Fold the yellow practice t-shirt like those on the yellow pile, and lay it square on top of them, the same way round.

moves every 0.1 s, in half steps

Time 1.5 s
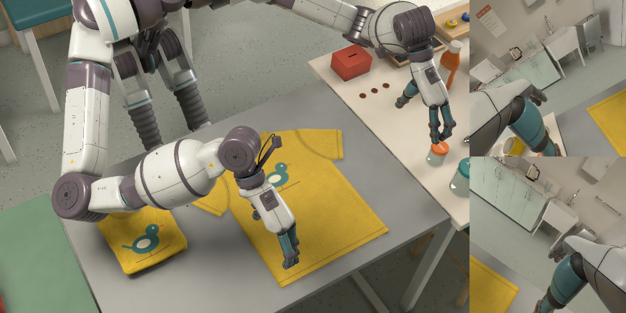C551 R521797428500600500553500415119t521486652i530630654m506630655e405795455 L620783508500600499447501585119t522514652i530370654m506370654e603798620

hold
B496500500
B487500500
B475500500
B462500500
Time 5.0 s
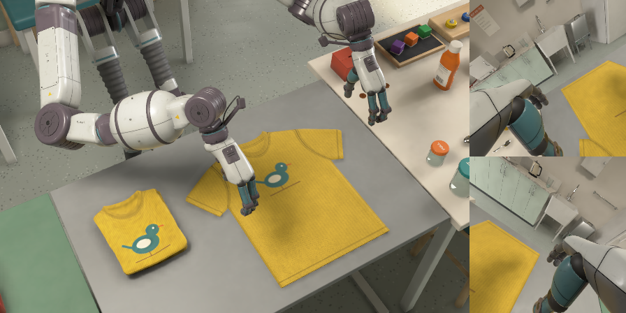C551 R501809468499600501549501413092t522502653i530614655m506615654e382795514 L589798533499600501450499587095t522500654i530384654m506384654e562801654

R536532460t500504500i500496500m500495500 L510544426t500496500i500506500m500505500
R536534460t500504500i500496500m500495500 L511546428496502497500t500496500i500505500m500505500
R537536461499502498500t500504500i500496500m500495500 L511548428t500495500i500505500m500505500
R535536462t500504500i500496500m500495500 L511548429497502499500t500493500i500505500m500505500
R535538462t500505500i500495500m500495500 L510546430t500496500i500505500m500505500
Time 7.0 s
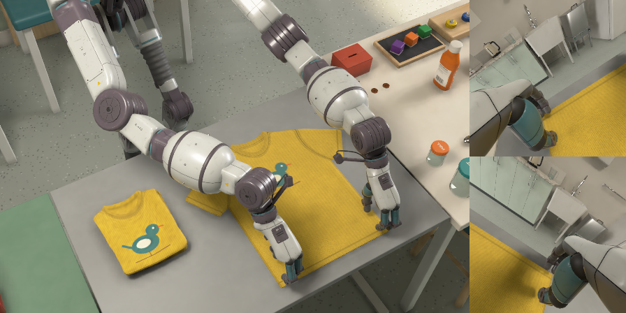C551 R530846436500600501549501413044t522526653i530590655m506590654e421789523 L597846473499600501452499588044t521474653i529410655m506410654e538791600

R501502497 L501504497499500498500
hold
hold
R500508500 L502508499
R500516500 L502514499
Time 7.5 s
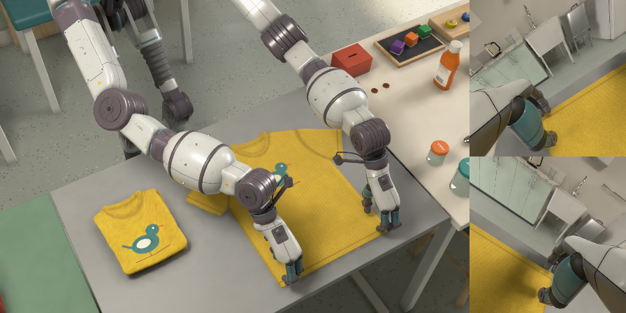C551 R530847436500600500549500413044t522526653i529590655m506591654e421789523 L598847473500600500452500588044t522474653i529410655m506410654e537791599

R503520501 L502518499
R503518501 L502518499
R501516502 L502516499
R500514500 L499512498
R500510500 L499510498
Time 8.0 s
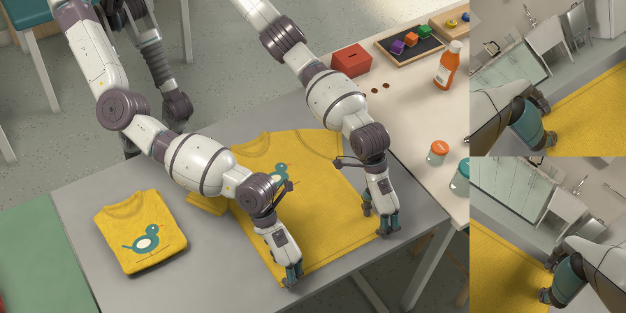C551 R530851436500600500549500413044t522526653i529590655m506591654e423790524 L598851473500600500452500588043t522474653i529410654m506410654e536791598

R500508500 L500510500
hold
Li501499500m499499500
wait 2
Lt500501500
Li500499501
R501502497
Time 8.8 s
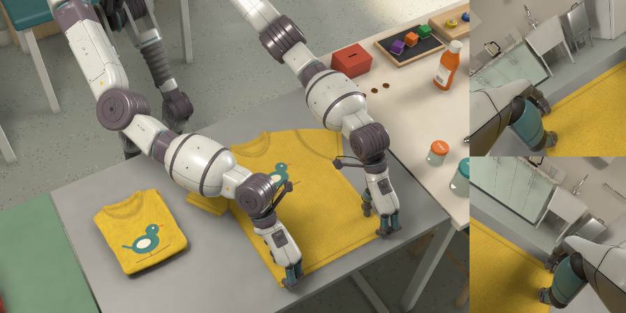C551 R530852436500600500549500413044t522526653i529590655m506591654e423791524 L598851473500600500452500588044t522474653i530411654m505410654e536791598

Lm500499501
Lt499500500
Li500498500
Lm501500500
hold
R502506499 L498508501i501498501
R502508499
Li501498501
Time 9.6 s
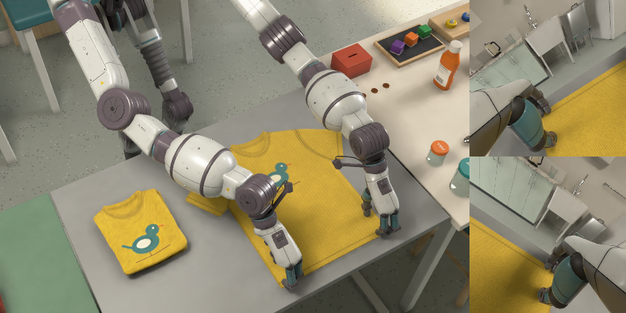C551 R530852436500600500549500413044t522526653i529590654m506590654e423791525 L598851473500600500452500588044t521474653i530410655m506410655e536792598

L500508500i500498500
Lt500500501
Ri501501500
Rt500502500i501499500m500499500 Lt500498500i500501500m499502500
R500506500t500504500i500498500 Lt501495499i500503500
Rt501513498i500492499m500496499 Lt501489498i500507499m500504499
Rt501521495i500486497m500493498 Lt501489498i500508499m500504499
